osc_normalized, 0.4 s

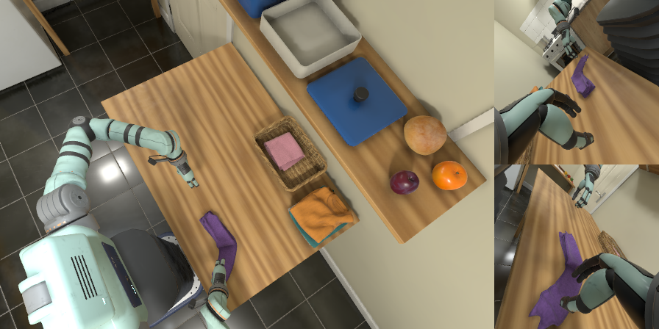R 314 -140 65, 3 5 -100, 66 74 6, 37, tips 12 15 104, 18 64 105, 3 64 105. L 388 209 102, 0 0 -100, -17 99 0, 39, tips 12 -13 104, 18 -65 105, 3 -66 105. Base. Camera 345 -118 1221, 23 22 -95, 84 -54 8

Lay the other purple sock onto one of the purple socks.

[-0.031, -0.073, -0.104, -0.006, -0.004, -0.078, 0.09, 0.000, 0.000, 0.000, 0.000, 0.000, 0.000, 0.000, 0.000, 0.000, 0.000, -0.002, 0.000, 0.000, 0.000, 0.000, 0.03, 0.000, 0.000, 0.000, 0.000, 0.000, 0.000, 0.000, 0.000, 0.000, 0.000, 0.000, 0.000]
